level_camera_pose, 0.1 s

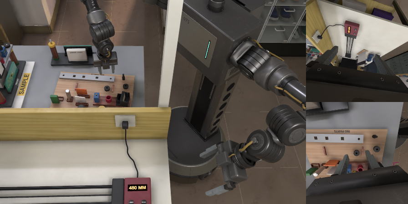R -187 1100 977, -2 99 12, 98 0 19, 50. L 198 842 346, -57 82 -3, 5 0 -100, 110. Base. Camera 1226, 3 81 59, 100 -4 0
R453775494498599512598500519050 L550711336443582497505500400110 B500500500

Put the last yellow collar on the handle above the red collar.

R452778478500600507600500506050
